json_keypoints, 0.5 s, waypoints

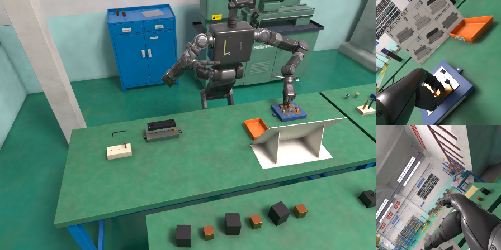R 522 -280 477, 56 82 14, 81 -57 11, 96, tips 15 -12 123, 21 106 124, 4 106 125, -13 107 122, -28 104 102. L 387 289 59, 2 2 -100, -98 18 -2, 5, tips 15 -35 124, 24 -55 125, 7 -56 125, -10 -43 57, -21 -39 53. Base. Camera 1629 -641 1081, -75 14 -65, 21 98 -2
{"right": {"points": [454.8, -378.3, 460.6, 474.4, -246.8, 470.6, 568.8, -313.0, 483.1], "thumb": [14.9, -12.0, 123.1], "index": [21.1, 105.7, 124.2], "middle": [3.9, 106.4, 125.3], "ring": [-12.5, 106.7, 121.6], "little": [-28.1, 104.4, 102.2]}, "left": {"points": [384.6, 286.8, 178.9, 374.7, 291.3, 58.8, 399.5, 286.7, 59.2], "thumb": [14.9, -35.2, 124.0], "index": [23.5, -55.0, 125.5], "middle": [6.5, -55.8, 125.2], "ring": [-9.8, -42.6, 56.7], "little": [-20.9, -39.3, 52.9]}, "base": [0.0, 0.0, 0.000]}

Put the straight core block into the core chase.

{"right": {"points": [454.5, -378.1, 460.8, 474.1, -246.6, 470.7, 568.5, -312.8, 483.2], "index": [21.1, 105.6, 124.3], "middle": [3.9, 106.3, 125.3], "ring": [-12.6, 106.7, 121.6], "little": [-28.1, 104.3, 102.2]}, "left": {"points": [384.5, 287.2, 170.0, 377.3, 291.2, 49.8, 396.9, 287.6, 50.2], "thumb": [16.1, -50.0, 119.0], "index": [22.6, -48.0, 122.4], "middle": [6.0, -48.3, 121.7], "ring": [-10.0, -42.1, 55.8], "little": [-20.3, -39.3, 53.3]}, "base": [0.0, 0.1, 0.000]}
